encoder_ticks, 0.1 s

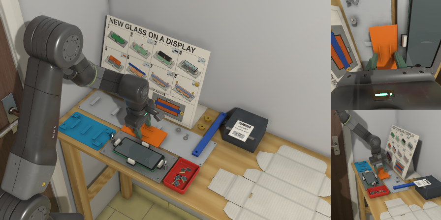R joints 29 39 94 -1 36 -85, 469 -304 27, 16 -10 -98, -83 53 -19, 48. Torso joints 441. Camera -493 -339 1051, 72 -3 -69, -2 -100 2
2378,2497,3119,2034,2452,1076,48,441

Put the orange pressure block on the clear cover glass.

2378,2496,3121,2035,2449,1074,12,441
